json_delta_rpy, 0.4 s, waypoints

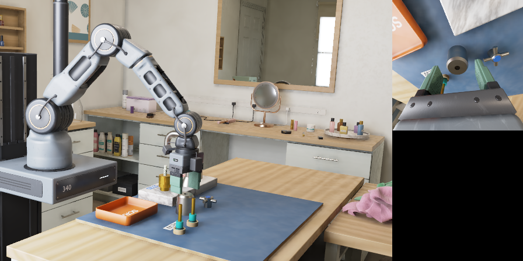R 502 107 90, 0 0 -100, 20 98 0, 68. Base. Camera 1169 -1075 470, -47 87 -15, 87 48 5

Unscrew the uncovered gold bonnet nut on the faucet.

{"arm": {"position": {"x": -56.8, "y": 34.6, "z": 44.5}, "rotation": {"roll": 0.2, "pitch": -0.1, "yaw": -9.0}, "grip": 0.58}}
